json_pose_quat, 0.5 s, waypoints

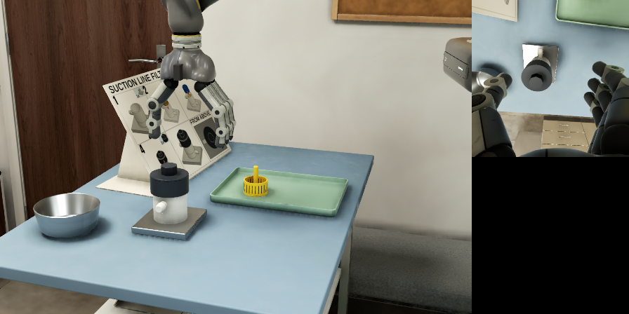R 707 88 1052, -1 0 -100, -99 16 1, 132, tips 0 -78 176, 30 77 178, 0 77 178, -30 77 178. Base. Camera 495 1315 1394, 9 -95 -31, -100 -9 1
{"arm": {"position": [0.707, 0.088, 1.052], "rotation": [0.003, 0.647, -0.763, -0.003], "gripper": 0.132, "thumb": [0.000, -0.078, 0.176], "index": [0.030, 0.077, 0.178], "middle": [0.000, 0.077, 0.178], "ring": [-0.030, 0.077, 0.178]}, "base": [0.000, 0.000, 0.000]}

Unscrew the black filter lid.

{"arm": {"position": [0.737, 0.129, 1.028], "rotation": [-0.001, 0.595, -0.804, -0.001], "thumb": [0.000, -0.079, 0.176]}}
